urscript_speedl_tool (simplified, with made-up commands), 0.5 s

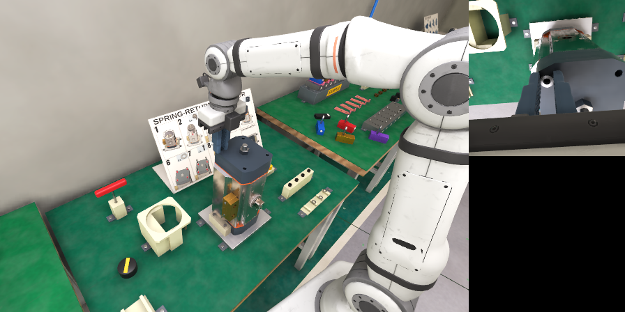R -1 413 520, 0 100 0, 73 0 68, 15. Base. Camera 1451, 5 65 76, 100 -8 0

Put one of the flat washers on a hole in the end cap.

speedl(in_tool([0.000, 0.000, -0.006, 0.00, 0.00, 0.00]), a=5)
rq_move(186)
set_base([0.000, 0.000, 0.000])
